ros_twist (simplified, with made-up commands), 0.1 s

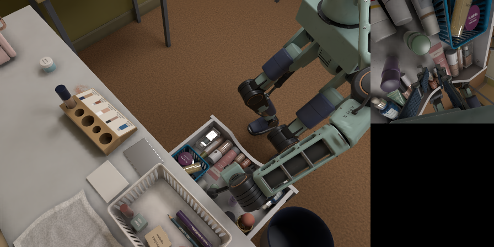R 480 226 48, -19 -44 -88, 26 -88 39, 23. Base. Camera 717 458 921, -17 -47 -86, -92 38 -3

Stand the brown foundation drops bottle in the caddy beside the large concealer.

twist: {linear: {x: 0.000, y: -0.009, z: -0.024}, angular: {x: -0.03, y: -0.01, z: 0.02}}
gripper: {position: 0.023}
cmd_vel: {linear: {x: 0.000, y: 0.000}, angular: {z: 0.00}}
